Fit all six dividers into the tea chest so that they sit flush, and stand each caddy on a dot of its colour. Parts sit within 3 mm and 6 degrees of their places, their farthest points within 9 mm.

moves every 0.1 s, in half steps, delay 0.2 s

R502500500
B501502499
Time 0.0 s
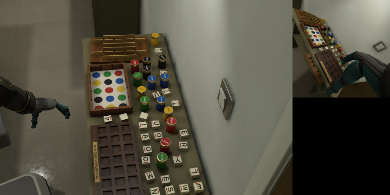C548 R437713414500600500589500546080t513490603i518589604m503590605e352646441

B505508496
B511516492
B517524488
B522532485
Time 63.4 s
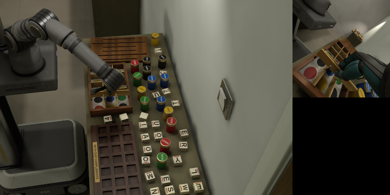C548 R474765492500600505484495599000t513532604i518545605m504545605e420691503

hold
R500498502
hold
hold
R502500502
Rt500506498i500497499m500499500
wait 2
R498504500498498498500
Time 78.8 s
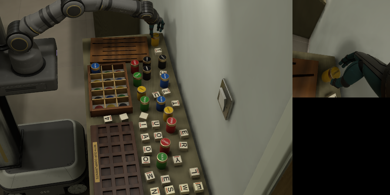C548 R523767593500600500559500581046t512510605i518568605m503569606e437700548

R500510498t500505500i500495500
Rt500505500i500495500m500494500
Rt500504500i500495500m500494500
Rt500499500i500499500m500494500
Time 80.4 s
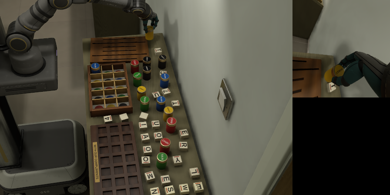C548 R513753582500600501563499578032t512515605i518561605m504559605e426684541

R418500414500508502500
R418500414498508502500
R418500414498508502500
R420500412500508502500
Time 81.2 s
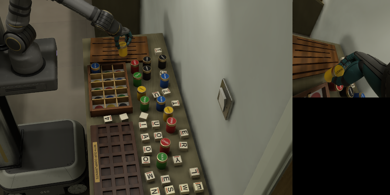C548 R483753550500600500571500570032t512515605i518560605m504559605e398669534

R420500414500508502500
R426500420500508502500i500492498m500496499
R434502428500506502500
R449506443500506502500
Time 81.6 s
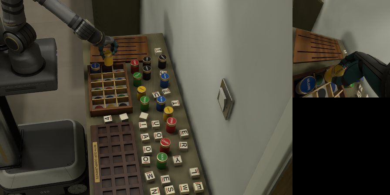C548 R468753534501600501575499566032t512515605i518560605m504559605e386667536

R465510459498506502500
R483518478
R492522490
R500522496
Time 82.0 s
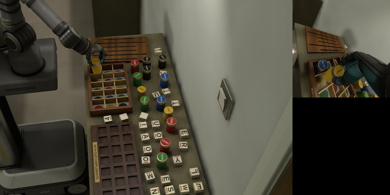C548 R458754523500600501578499563032t512515605i518561605m503560605e381667537

R502516498
R502508500
hold
hold
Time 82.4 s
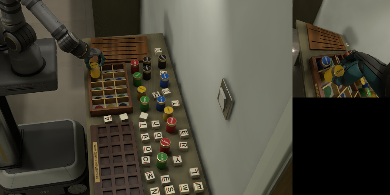C548 R457757522500600500578500563032t512515605i518561605m503560605e383667536

hold
hold
R502500500
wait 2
R504516500502500502500
R506534500504500502500
R506546500504500504500t502514497
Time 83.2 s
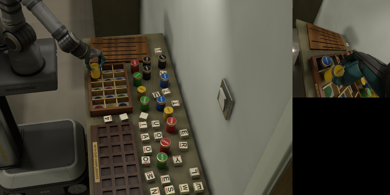C548 R457758522500600500578500563032t512515605i518561605m503560605e383667536

R504546500
R502540498502500502500
R502532500t501510498i500494499m500497499
R502522498t500503500i500498500m500499500
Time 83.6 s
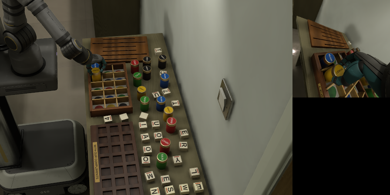C548 R458766522498600502578501563032t513516604i518561605m503560605e389667532

Rt500499500i500501500m500501500
Rt500499500i500501500m500501500
Rt500498500i500502500m500502500
R500492500t500498500i500502500m500503500
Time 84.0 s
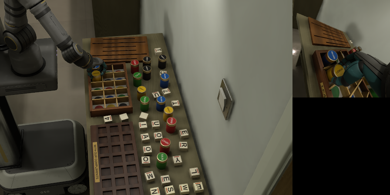C548 R458769522498600503578500563035t513514605i518562605m503561605e392668530

R504480500t500495500i500505500m500507500
R516466500500506500500t500497500
R534460499498512500500i499504500
R566468500498520500500
R594480498498524498500
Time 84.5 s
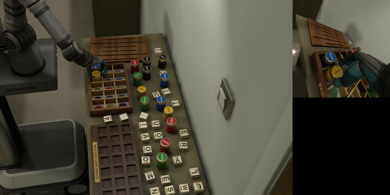C548 R458766522498600503579500562044t513510605i518567605m503567606e391667531

R618492499500528498500
R628498499500528498500
R632500499500528498500
R632500497498528498500
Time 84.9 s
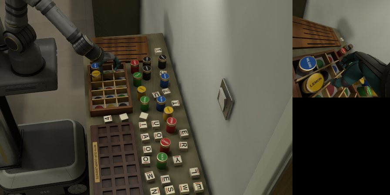C548 R477762522498600502588501548046t513510605i517569605m503568606e399670529

R634500497498530498500
R634500497498530498500
R632500499498528498500
R628502499498528498500
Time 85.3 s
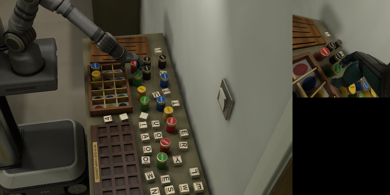C548 R498762522498600502594501534046t513510605i517569605m503568606e411674528

R616508499498528498500
R600514498498526498500
R572516498498518498500
R546514499498512498500
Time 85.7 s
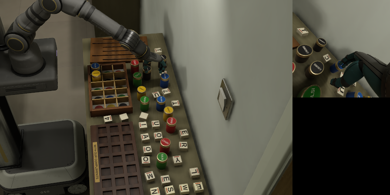C548 R523763522499600501599501514046t513510605i517569605m503568606e429688533

R522508499
hold
R502500498
hold
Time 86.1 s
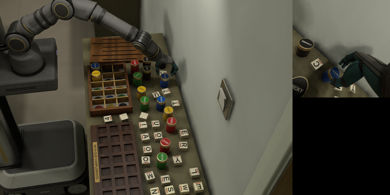C548 R532765522500600501600500507046t513510605i517569605m503568606e434693534

hold
R500500500
hold
hold
R498500500
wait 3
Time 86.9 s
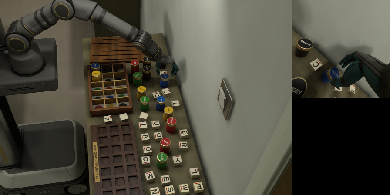C548 R532765522500600500600500507046t513510605i517569605m503568606e434693534

R500514498
R500526498
R500532498
R500526498t500504500i500497500m500497500
R498516498t500506500i500495500m500495500
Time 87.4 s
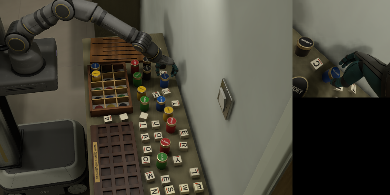C548 R532767522500600500600500507046t513510605i517569605m503568606e434694534

R500510500500500498500m500494500
Rt500505500i500495500m500494500
R500500500t500504500i500495500m500494500
Rt500499500i500498500m500499500
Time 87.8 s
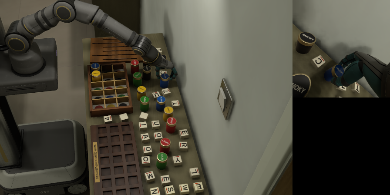C548 R532771522500600500600500507037t513514605i517565605m503564606e435695533

Rt500504499i500498499m500499499
R500490498t500510498i500496499m500498499
R500478500t501514498i500493499m500496499
R496454500500502500500t501512498
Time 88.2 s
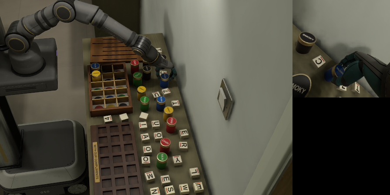C548 R532771522501600500600499507034t513515604i517562605m503561605e435694533

R490434502500506500500t501512498i500491499m501494499
R468422503500518500500
R444426505500528500500
R416444506500536500500m500495498
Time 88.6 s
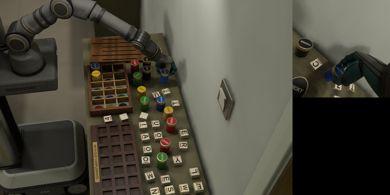C548 R530762522501600500600499505032t513516604i518562605m503561606e433691534

R396466508500538502500
R386484509500540502500e409442552
R382496509500540502500e409452550
R384504509500540502500
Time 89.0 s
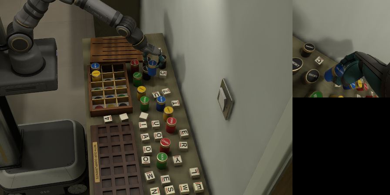C548 R512753523501600500598499479032t513516604i518562606m503561605e415676544

R386512509500540502500
R398520508500540502500
R412526508500538502500
R438522505498532502500
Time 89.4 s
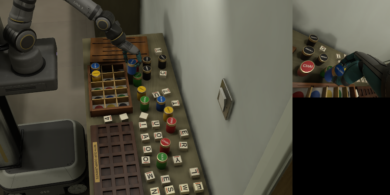C548 R491755525501600501589499455032t513516604i518562606m503561605e399671551

R460514503498522502500e477504531
R480506500498512500500
hold
hold
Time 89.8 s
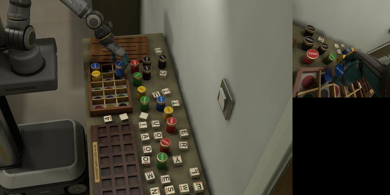C548 R482758525501600500581500442032t513516604i518562606m503561605e394671557

R502500500500500502500
hold
hold
R500516498502500498500
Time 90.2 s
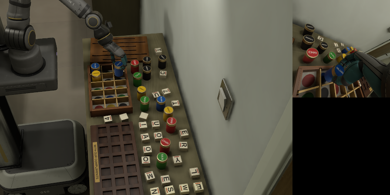C548 R482758525500600500581500441032t513516604i518562606m503561605e394671557

R500532498
R500544498504500496500
R502544498
R500540498
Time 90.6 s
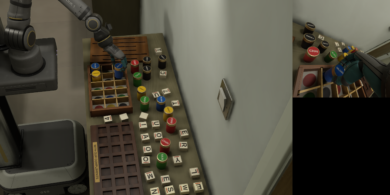C548 R482763525501600501581499441032t513516604i518562606m503561605e397672558

R502532498t501510498i499494498m500496499
R500520500t500503500i500498500m500499500
R500510500t500499500i500501500m500501500
Rt500499500i500501500m500501500
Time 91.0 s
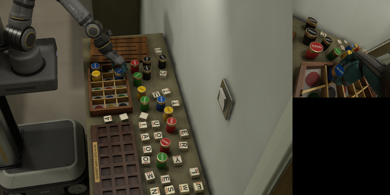C548 R482769525502600502581499441033t513516604i518562605m503561605e400673559

R500500500t500498500i500502500m500502500
R502490500t500498500i500502500m500503500
R506480500t500495500i500506500m500506500
R520466508t500496500i500505500
R536460519i500503500
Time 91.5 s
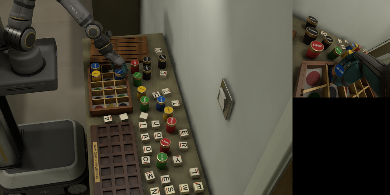C548 R482769525502600502581499441038t513514605i518564606m503563606e401673559

R561466531
R581480542
R595494550498500502500
R599500552
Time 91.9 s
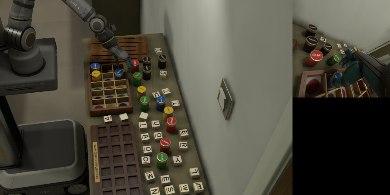C548 R488763529502600502581499441046t513510605i518569606m503568606e401674559

R599502552
R599500552
R597500552500500500500
R595502552
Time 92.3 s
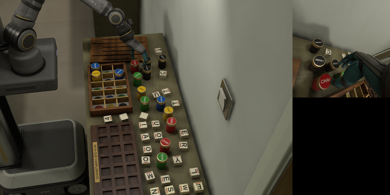C548 R508762539501600501581500441046t513510605i518569606m503568606e416684566

R587506546
R575512540500500500500
R553512527
R534512519
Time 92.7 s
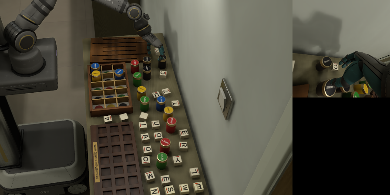C548 R523762548500600500581500441046t513510605i518569606m503568606e425693567

R516506508
R506502502
hold
hold
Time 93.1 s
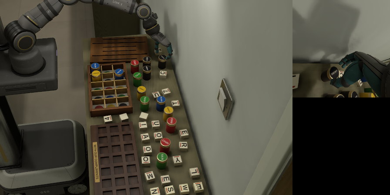C548 R530765552500600500581500441046t513510605i518569606m503568606e431701567

hold
hold
R500498498
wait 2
R500514498
R500526498
R500534498
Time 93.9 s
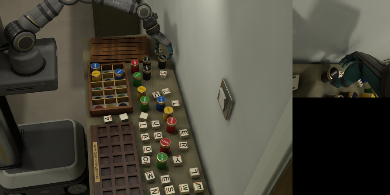C548 R530765552500600500581500441046t513510605i518569606m503568606e431701567

R500528498t500504500i500497500m500497500
R500518498t500506500i500495500m500495500
Ri500495500m500494500
R500504500t500505500i500495500m500494500
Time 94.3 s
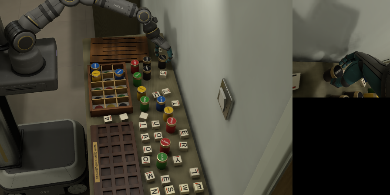C548 R530770552500600500581500441043t513511605i518567606m503567606e432703567

Rt500504500i500494500m500494500
Rt500499500i500499500m500497500
R500498498t500504499i500497499m500499499
R500490498t500510498i499495499m500498499
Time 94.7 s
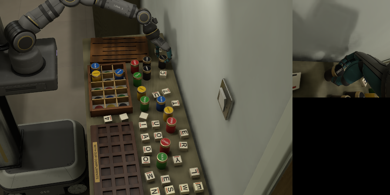C548 R530771552500600500581500441034t513515605i518562606m503561606e432703567

R498478498t501514497i499492498m500497498
R496454498
R490432496i500491499m501495499
R470418485500502500500t501512498
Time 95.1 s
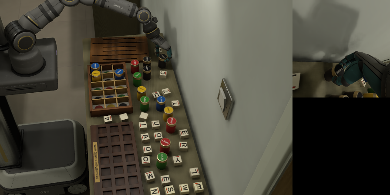C548 R530769552500600500581500441032t513516604i518562605m503561605e431703567

R449418473500506500500
R423434462500508500500
R405454454500508500500
R393476450500508500500
